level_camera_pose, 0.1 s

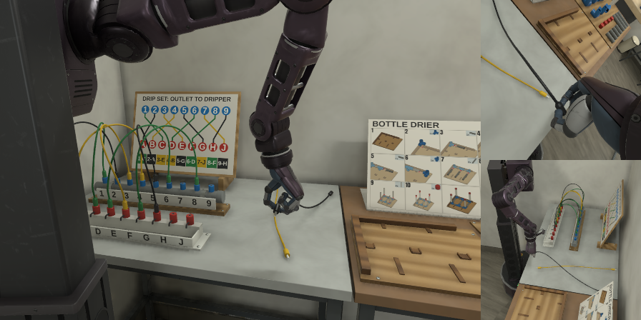R 74 296 629, -40 91 6, 91 41 -8, 2, tips 15 28 90, 15 48 91, 6 38 53, -9 36 47, -18 35 43. Base. Camera 420, 0 27 96, 100 1 0
R519574407460591506591541492002t500500500i500500500m500500500r500500500l500500500 B500500500

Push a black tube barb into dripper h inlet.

R515571410450585516587550504000t502513494i503488492r500499500l501499501
